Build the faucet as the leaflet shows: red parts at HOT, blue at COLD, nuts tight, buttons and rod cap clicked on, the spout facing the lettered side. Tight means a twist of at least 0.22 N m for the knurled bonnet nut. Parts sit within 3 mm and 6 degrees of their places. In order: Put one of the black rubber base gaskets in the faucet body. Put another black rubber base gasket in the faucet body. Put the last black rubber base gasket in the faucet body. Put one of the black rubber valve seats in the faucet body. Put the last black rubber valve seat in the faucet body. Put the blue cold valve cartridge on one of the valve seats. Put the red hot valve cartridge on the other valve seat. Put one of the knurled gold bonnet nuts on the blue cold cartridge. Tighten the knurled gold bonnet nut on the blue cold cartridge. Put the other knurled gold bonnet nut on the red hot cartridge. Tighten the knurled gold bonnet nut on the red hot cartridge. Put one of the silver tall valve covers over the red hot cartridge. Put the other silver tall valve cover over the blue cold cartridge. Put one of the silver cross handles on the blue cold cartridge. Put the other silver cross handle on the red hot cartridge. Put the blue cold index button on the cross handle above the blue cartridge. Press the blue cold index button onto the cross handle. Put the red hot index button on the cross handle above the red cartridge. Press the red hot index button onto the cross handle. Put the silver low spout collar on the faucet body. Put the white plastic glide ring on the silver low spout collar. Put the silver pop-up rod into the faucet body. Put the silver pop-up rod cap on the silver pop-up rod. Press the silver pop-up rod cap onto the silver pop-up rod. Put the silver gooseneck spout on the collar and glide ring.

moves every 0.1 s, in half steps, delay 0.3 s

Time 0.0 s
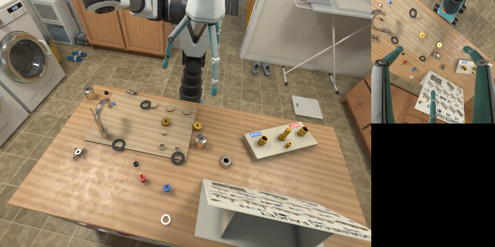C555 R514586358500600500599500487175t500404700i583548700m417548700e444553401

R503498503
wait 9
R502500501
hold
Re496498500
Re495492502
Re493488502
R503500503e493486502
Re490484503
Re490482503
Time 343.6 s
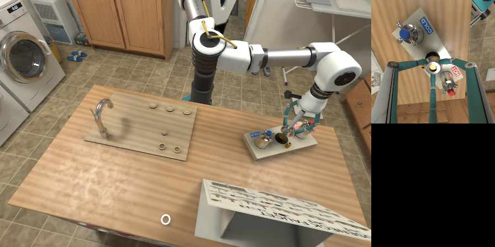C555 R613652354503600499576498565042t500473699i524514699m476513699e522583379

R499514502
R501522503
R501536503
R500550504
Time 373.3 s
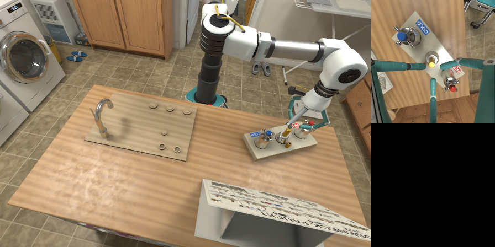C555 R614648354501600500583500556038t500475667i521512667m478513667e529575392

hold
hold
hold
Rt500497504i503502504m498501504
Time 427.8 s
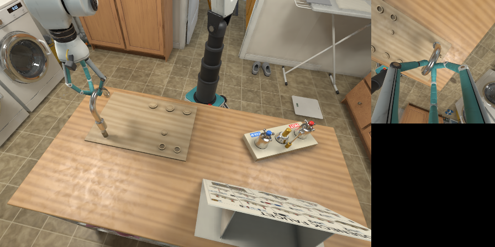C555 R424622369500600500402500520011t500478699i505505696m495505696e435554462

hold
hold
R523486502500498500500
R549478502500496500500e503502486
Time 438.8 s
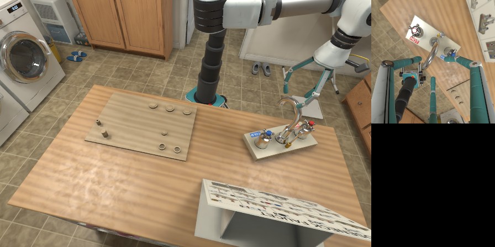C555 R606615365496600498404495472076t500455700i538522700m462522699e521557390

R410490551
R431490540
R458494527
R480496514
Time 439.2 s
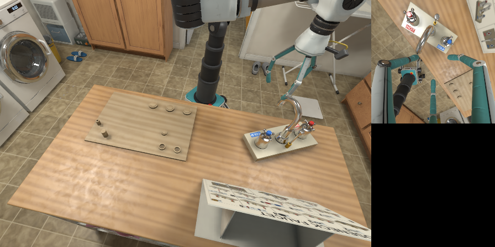C555 R591612373496600497404495472090t500449700i544526700m456526699e505556393

hold
hold
hold
hold
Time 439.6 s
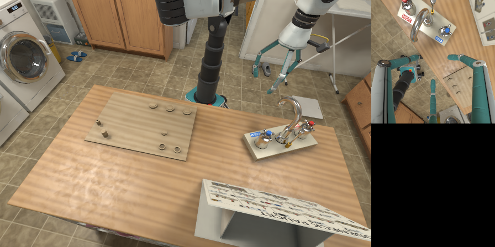C555 R582611378496600498404495472090t500449700i544526700m456526699e496556396

hold
hold
hold
hold
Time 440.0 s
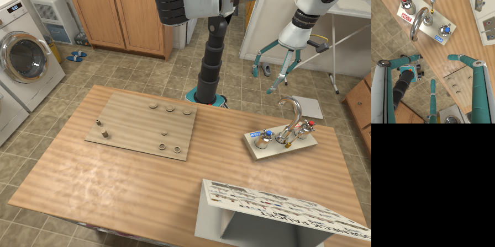C555 R581611378496600498404495472090t500449700i544526700m456526699e496556396

hold
hold
hold
hold
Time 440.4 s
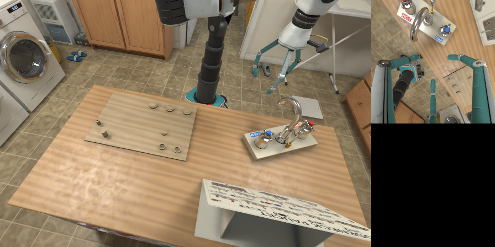C555 R581611378496600498404495472090t500449700i544526700m456526699e496556396

done
